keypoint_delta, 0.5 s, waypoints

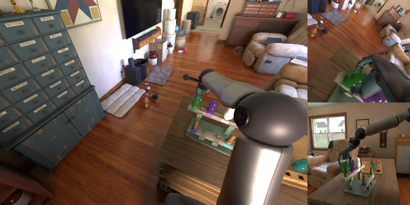R 278 500 578, 0 100 -2, 40 2 91, 49, tips 15 14 125, 24 78 125, 6 79 126, -10 41 62, -22 39 56. Base. Camera 735, 0 69 73, 100 0 0

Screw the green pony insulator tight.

R500498498563501520437499488t500505500i499495500m500494500r500500504l501500504 B500500500
